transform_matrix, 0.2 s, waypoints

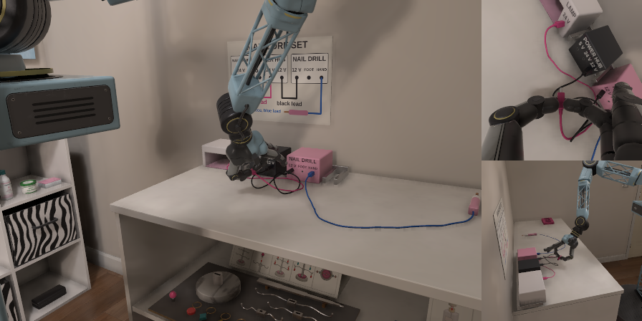R 725 101 63, 58 31 -75, 79 -42 44, 6, tips 0 -17 158, 30 103 173, 0 13 160, -30 94 176. Base. Camera -128 -655 420, 70 66 -27, 68 -73 -4
matrix: 0.186 0.793 0.581 0.725 0.852 -0.425 0.307 0.101 0.490 0.438 -0.754 0.063; gripper: 0.006; thumb: 0.000 -0.017 0.158; index: 0.030 0.103 0.173; middle: 0.000 0.013 0.160; ring: -0.030 0.094 0.176
base: 0.000 0.000 0.000

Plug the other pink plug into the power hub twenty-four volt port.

matrix: 0.674 0.258 0.692 0.769 0.568 -0.780 -0.261 0.142 0.473 0.569 -0.673 0.053; gripper: 0.000; thumb: 0.000 0.000 0.147; index: 0.030 0.108 0.170; middle: 0.000 -0.014 0.142
